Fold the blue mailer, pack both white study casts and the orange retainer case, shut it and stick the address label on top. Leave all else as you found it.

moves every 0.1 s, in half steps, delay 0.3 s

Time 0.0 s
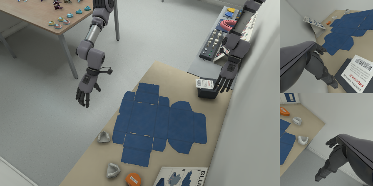C552 R440694388500600500451500413096t515488623i526605624m505606625r484606622l460602603e452615487 L619694419500600500549500587096t515512623i526395624m505394625r484394622l460398603e635570469

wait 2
L496502499498500501500
L490504495496500501500
L481508493493498504500
L471512488489498506500
L458518486488498508500
L441522481484498509500
L423524476483500512500
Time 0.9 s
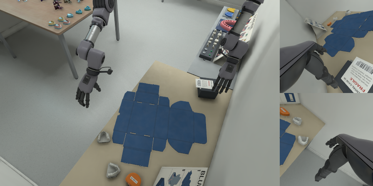C552 R440694388500600500451500413096t515488623i526605624m505606625r484606622l460602603e452615487 L616695418498600496549504587096t515512623i526395624m505394625r484394622l460398603e635573472

L402526471480500515500
L382530467482504516500
L366534468490512514500
L346530466494522514500
L321520461493528517500
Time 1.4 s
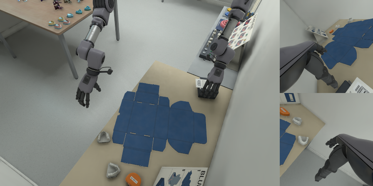C552 R440694388500600500451500413096t515488623i526605624m505606625r484606622l460602603e452615487 L600700412490598484547519586096t515512623i526395624m505394625r484394622l460398603e631591485

L312508464493536519500
L329500477497548516500
L342490492499558515500
L355478500497562516500
L367466505493560519500
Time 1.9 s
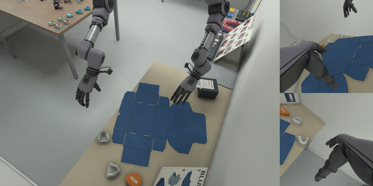C552 R440694389500600500451500413096t515488623i526605624m505606625r484606622l460602603e452615487 L554707402470594481562534571096t515512623i526395624m505394625r484394622l460398603e610618488

L376456506490558520500
L390450510488554521500
L405450512488548521500
L421450511488544521500
L438454509489536518500
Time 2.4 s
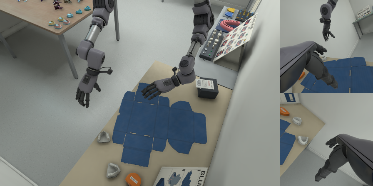C552 R440694388500600500451500413096t515488623i526605624m505606625r484606622l460602603e452615487 L517699403450587495582549529096t515512623i526395624m505394625r484394622l460398603e589630476

L454462508490530516500
L469474508493520511500
L482484504496512508500
L494494502
hold
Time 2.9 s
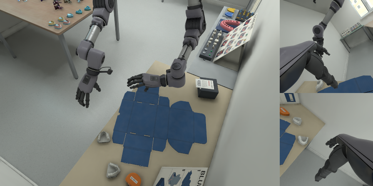C552 R440694388500600500451500413096t515488623i526605624m505606625r484606622l460602603e452615487 L499687406437578505578563495096t515512623i526395624m505394625r484394622l460398603e577632467

hold
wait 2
R495500497496502501500
R486502494491504505500
R476502491485504507500
R470502486478504509500
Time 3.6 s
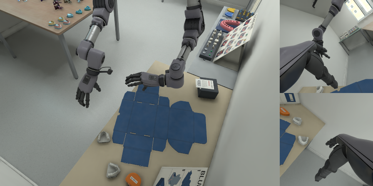C552 R440694388500600500451500413096t515488623i526605624m505606625r484606622l460602603e452615487 L497685406436576506576564493096t515512623i526395624m505394625r484394622l460398603e575632466

R463500484470504510500
R463498484463504510500
R463492483459500511500
R472488484454494508500
R478486490454488506500
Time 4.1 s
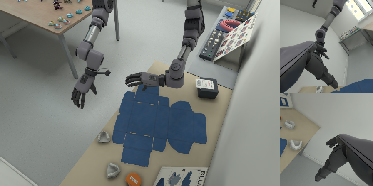C552 R433694385494599485448484416096t515488623i526605624m505606625r484606622l460602603e451617489 L498685406436577506576564493096t515512623i526395624m505394625r484394622l460398603e575632466

R475480500452480507500
R458468512452474513500e473526540
R442460529454466519500e463528550
R441458546459458522500
R451462564465452522500
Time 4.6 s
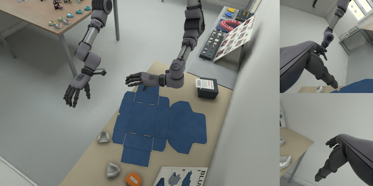C552 R426690380490585448456449426096t515488623i526605624m505606625r484606622l460602603e448622495 L498685406436577506576564493096t515512623i526395624m505394625r484394622l460398603e575632466

R466472578473448521500
R481482592483442520500
R491492602493440517500
R495504609500440515500
R496514619508442512500
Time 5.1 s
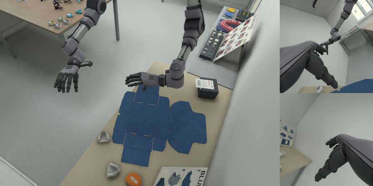C552 R414680392503561421494421439096t515488623i526605624m505606625r484606622l460602603e437628509 L498685406436577506576564493096t515512623i526395624m505394625r484394622l460398603e575632466

R497516614514448510500
R496518613518452509500
R493516603518458509500
R491514591517464507500
R492510574516472505500
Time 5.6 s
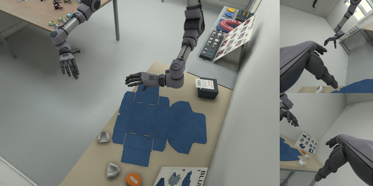C552 R414682420533565432534424444096t515488623i526605624m505606625r484606622l460602603e427630524 L498685406436577506576564493096t515512623i526395624m505394625r484394622l460398603e575632466

R494506552513480502500
R496504533509488501500
R496502514
R499500503
hold
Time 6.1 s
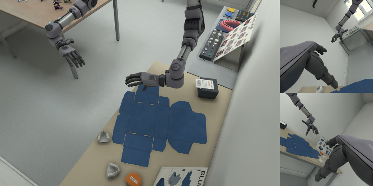C552 R413685442545575452553434447096t515488623i526605624m505606625r484606622l460602603e421630532 L497685406436577506576564493096t515512623i526395624m505394625r484394622l460398603e575632466

hold
Rt500501500i500499500m500499500r500499500l500499500 Lt500499500i500501500m500501500r500501500l500501500
Rt500502501r500497500l500498501 Lt500497501r500503500l500502501
Rt500512503i500494502m500496501 Lt500488503i500506502m500504501
Rt500501501i500499501m500498500l500499501 Lt500499500i500501500m500502500l500501501
Rt500502501i500497501m500499500l500501500 Lt500499500i500503501m500501500r500501500l500499500
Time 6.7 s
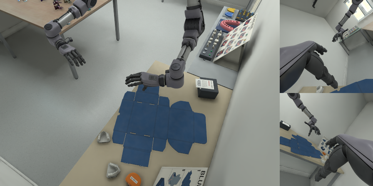C552 R413685445547577455555436447096t515488623i526605624m505606625r484606622l460602603e421630532 L498685406436577506576564493096t515512623i526395624m505394625r484394622l460398603e575632466

Rm500497500r500498500l500499501 Lm500503499r500503500l500501501
Rt500505501m500499500l500498501 Lt500495501m500501500l500502501
Rt500499500i500504499m500500499r500499500l500499500 Lt500499500i500495499r500501500l500501500
Rt500499500i500503499m500501500r500499500l500499501 Li500497499m500501500l500501501
Rt500509501i500499500m500497500 Lt500503500i500498499
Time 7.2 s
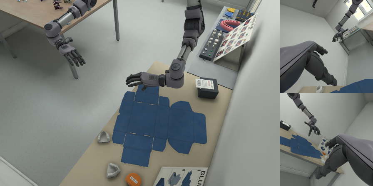C552 R413685445546576455555436447094t515493624i525599626m505603626r484603622l461600604e421630532 L498685406436577506576564493093t515507624i525402627m505397625r484397622l461400604e575632466

Rt500499500i500502499m500499500l499503499 Lt500499500i500499500m500501500r500501500l499497499
Rt500501499i500500499m500496500r500497500l500501500 Li500502500m500503500r500503500l500499500
Rt500498499i500501500m500499500l501498501 Lt500497501i500501500m500501500l501503501
Rt500515502i499492502m500495500l501496502 Lt500487502i500507501m500504500l501504502
Rt500499500i500497500m500498500r500498500l500499500 Lt500499500i500500499m500502500r500502500l500500501
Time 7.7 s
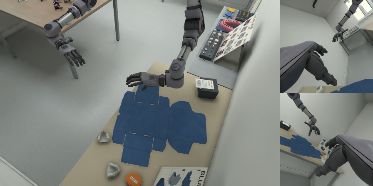C552 R413685445546576455555436447086t515499626i525599626m505601625r484601622l461599605e421630532 L498685406436577506576564493093t515507624i525399626m505399625r484399622l461401605e575632466

Rt500500499m500496500r500497500l500499501 Lt500500499i500503500m500504500r500503500l500501501
Ri500501498 Lt500504499i500499500m500501500
Rt500499500i500501500 Lt500487501i499508501m500505500r500502500l501504502
Rt500513501i499492501m500495500l501497501 Lt500500499i500502500m500501500l500501501
Rt500499500i500498500m500499500 Lt500493500i500503500m500503500l500502501
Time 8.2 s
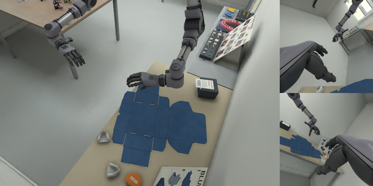C552 R413685445546576455555436447082t515500626i525596626m505597625r485597622l461597605e421630532 L498685406436577506576564493083t515501625i525403626m505403625r485403622l461402605e575632466

Rt500498499m500501500 Lt500507499i500497499m500499500
hold
Ri500501500m500499500r500499500l500498501 Lt500503499m500501500r500501500l500501500
Rt501500500m500499500r500497500 Li500502500r500503500l500502501
Rt500511501i500494501m500497500 Lt500494500i500504500m500502500
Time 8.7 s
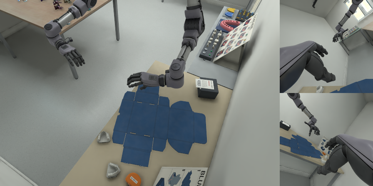C552 R413685445546576455555436447077t515501625i525593626m505594625r485596622l462594607e421630532 L498685406436577506576564493075t515496625i525406626m505406625r485404622l462406607e575632466

Rt500502500i500498500m500499500 Lt500499500i500501500r500501500
Rt500508500i500497500m500497500 Li500501500r500501500
Rt500496499i500503499m500499500 Lt500502500
Rt500502500i500499500m500499500r500498500l500498501 Lt500499500m500501500r500501500l500501500
Rt500512500i500493500m500495500r500497500l501497501 Lt500499500r500503500l500502501
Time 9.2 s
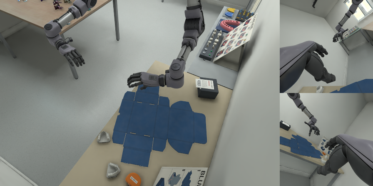C552 R413685445546576455555436447074t515503625i525592626m505593625r485593622l462592608e421630532 L498685406436577506576564493075t515497624i525408626m505407625r485407622l462408608e575632466

Rt500500499i500498500m500498500r500498500 Lt500488500i500505500m500503500
Rt500504500i500498500m500498500r500498500 Lt500499500i500502500
Rt500493500i500502500m500501500r500499500 Lt500493500i500504500m500503500
Lt500505500i500499500m500501500
Rt500498500m500499500r500499500l500498501 Lt500501500i500501500m500501500r500501500l501503501
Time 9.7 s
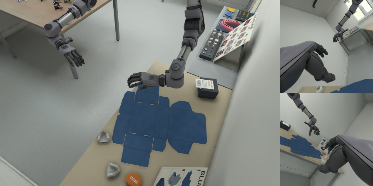C552 R413685445546576455555436447064t515510625i524588626m505589625r485591622l463589609e421630532 L498685406436577506576564493068t515493625i524410626m505409625r485410622l463410609e575632466

Rt500501500m500499500r500497500 Lt500501500r500503500
Rt500513500i500495500m500496500 Lt500492500i500504500m500502500
Rt500500499i500499500m500498500 Lt500499500i500502500
Rt500504500i500498500m500498500 Lt500494500i500504500m500503500
Rt500494500m500501500l500501500 Lt500504500i500499500m500501500l500499500
Rt500499500i500501500m500499500r500499500 Lt500501500i500501500m500501500r500501500
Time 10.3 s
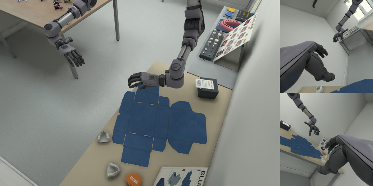C552 R413685445546576455555436447065t515508625i524588626m505588625r486588622l463588610e421630532 L498685406436577506576564493065t515492625i524412626m505411625r486412622l464413610e575632466

Ri500497500m500498500r500497500l501497500 Lt500501500r500503500l501503500
Rt500506500i500498500l501497500 Lt500492499i500505500m500502500l501503500
Rt500499500i500501500m500499500r500499500l500500499 Lt500500499i500502500l500500499
Rt500501500i500499500m500498500r500498500l500502499 Lt500493500i500504500m500503500r500503500l500500499
Rt500501500i500496500m500497500r500497500l500502498 Lt500501500i500501500m500501500r500501500l499497499
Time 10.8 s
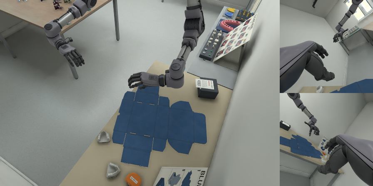C552 R413685445546576455555436447062t515509625i524586626m505585625r486585622l464585610e421630532 L498685406436577506576564493061t515491625i524415626m505414625r486415622l464416610e575632466

Ri500496500 Li500502500m500503500r500502500l499497498
Rt500501500i500501500m500499500 Ll500502499
Rt500510499i500497499m500497499r500496500l500498499 Lt500499500m500501500l499495499
Rt500499500i500500499m500499500r500499500l500499500 Lt500498500i500503500m500503500r500504500l499496498
Rt500502500i500496500m500497500r500498500l501496500 Lt500494500m500502500l499497498
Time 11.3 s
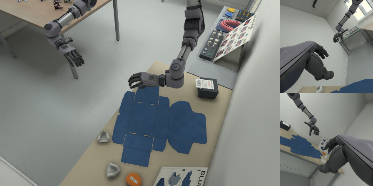C552 R413685445546576455555436447055t515512625i524582626m505582625r486582622l464583610e421630532 L498685406436577506576564493054t515487624i524419626m505417625r486417622l465420611e575632466

Rt500509499i500495500m500497500r500499500 Lt500499500i500501500m500501500r500501500l500500499
Rt500500499i500499500m500499500r500499500l500499500 Li500501500m500501500r500501500l499498499
Rt500499500i500499500m500499500l500499500 Lm500502500l500502499
Rt500498500i500499500m500499500r500499500l500498500 Lt500499500i500501500m500501500l500499500
Ri500499500m500499500r500497500l501497500 Lt500497500i500503500m500504500r500503500l501503500
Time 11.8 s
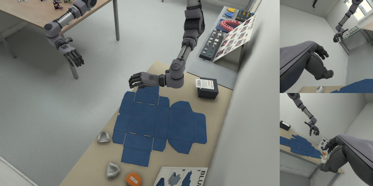C552 R413685445546576455555436447044t515519624i523578625m505579625r486579622l465579609e421630532 L498685406436577506576564493048t515484624i523421626m505420625r486420622l465418610e575632466

Rt501513499i500494500m500497500 Lt500493500i500504500m500502500l501505500
Rt500501500i500498500m500498500 Lt500501500i500501500m500501500r500501500l500499500
Rt500507500i500496500m500497500 Lt500501500i500501500m500501500r500501500l501503500
Rt499494501i500501500m500499500 Lt500502500
hold
Rm500501500
